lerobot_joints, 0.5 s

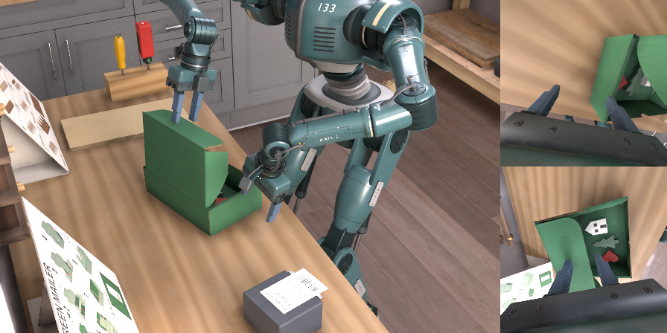R joints 108 14 -101 86 -89 79 -17, 527 -14 1033, 31 -1 -95, -95 1 -31, 42. L joints 85 49 -99 91 101 -66 35, 493 201 873, 0 -30 -95, -6 -95 30, 86. Torso joints 385. Base. Camera 1399 1190 1877, -55 -62 -56, -73 68 -2
{"right_j1.pos": 108.1, "right_j2.pos": 14.2, "right_j3.pos": -101.4, "right_j4.pos": 86.2, "right_j5.pos": -89.0, "right_j6.pos": 79.0, "right_j7.pos": -17.5, "right_grip.pos": 38, "left_j1.pos": 85.1, "left_j2.pos": 48.6, "left_j3.pos": -99.4, "left_j4.pos": 91.2, "left_j5.pos": 100.5, "left_j6.pos": -65.9, "left_j7.pos": 35.2, "left_grip.pos": 78, "t1.pos": 385.2, "forward.pos": 0.0, "left.pos": 0.0, "turn_left.pos": 0.0}

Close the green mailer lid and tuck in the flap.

{"right_j1.pos": 105.7, "right_j2.pos": 11.8, "right_j3.pos": -99.1, "right_j4.pos": 76.8, "right_j5.pos": -79.9, "right_j6.pos": 85.1, "right_j7.pos": -25.4, "right_grip.pos": 14, "left_j1.pos": 85.0, "left_j2.pos": 47.6, "left_j3.pos": -100.5, "left_j4.pos": 90.8, "left_j5.pos": 99.1, "left_j6.pos": -66.4, "left_j7.pos": 36.2, "left_grip.pos": 78, "t1.pos": 384.5, "forward.pos": 0.0, "left.pos": 0.1, "turn_left.pos": 0.0}
